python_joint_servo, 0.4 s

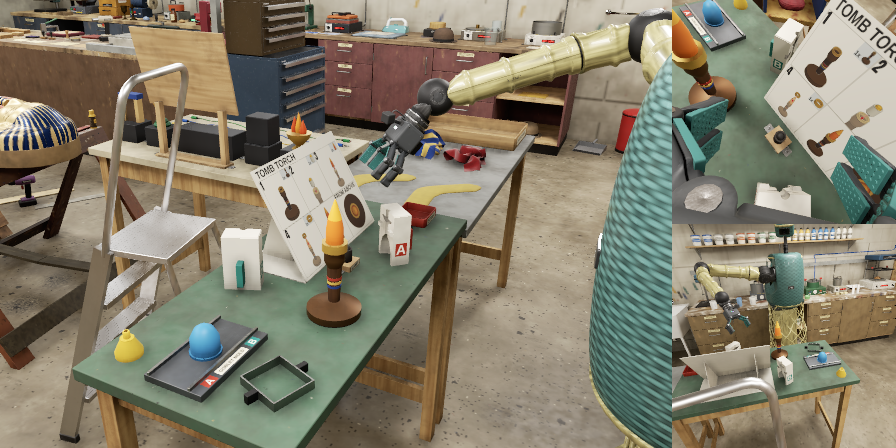R joints 147 77 19 111 107 34 -18, 715 -470 259, 51 38 -77, 60 -80 0, 112. Torso joints 806. Camera 218 790 733, 39 -83 -41, -90 -43 1
arm.servo_j([2.560, 1.342, 0.330, 1.938, 1.876, 0.586, -0.321])
arm.gripper.move(0.112)
torso.move(0.806)

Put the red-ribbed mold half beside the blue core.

arm.servo_j([2.632, 1.605, 0.334, 1.848, 1.932, 0.840, -0.709])
